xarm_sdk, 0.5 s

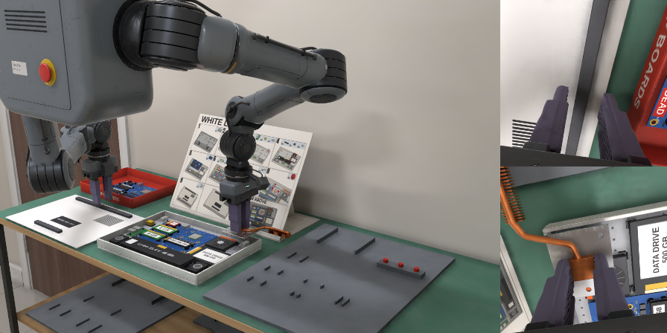R 382 -81 72, 0 0 -100, -100 -3 0, 23. L 345 433 43, 0 1 -100, 100 0 0, 32. Base. Camera -691 -1025 671, 73 62 -30, 64 -77 -2
right.set_servo_cartesian([381.8, -80.7, 72.2, 179.9, -0.2, -88.4])
right.set_gripper_position(208)
left.set_servo_cartesian([345.1, 433.0, 42.9, -179.8, -0.4, 90.1])
left.set_gripper_position(291)
base.move(0.0, 0.0, 0.0)

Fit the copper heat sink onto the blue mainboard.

right.set_servo_cartesian([354.9, 24.9, 65.7, 179.9, -0.2, -88.4])
right.set_gripper_position(0)
left.set_servo_cartesian([345.0, 433.1, 42.9, -179.8, -0.3, 90.1])
base.move(0.0, 0.1, 0.0)
